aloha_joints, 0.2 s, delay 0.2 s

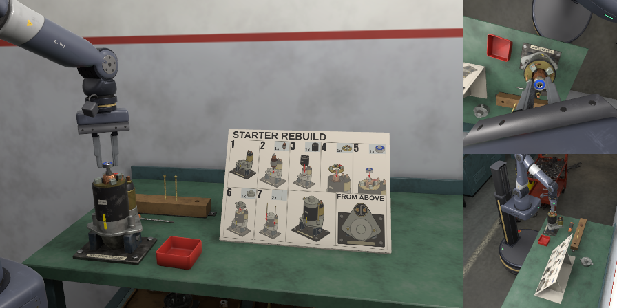R joints 8 15 100 0 66 -50, 411 -50 232, -1 0 -100, -66 75 1, 24. Torso joints 509. Camera -300 -674 495, 88 38 -27, 39 -92 -2
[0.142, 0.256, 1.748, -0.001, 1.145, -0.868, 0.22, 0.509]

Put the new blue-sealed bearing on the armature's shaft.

[0.143, 0.274, 1.768, -0.001, 1.107, -0.868, 0.01, 0.509]
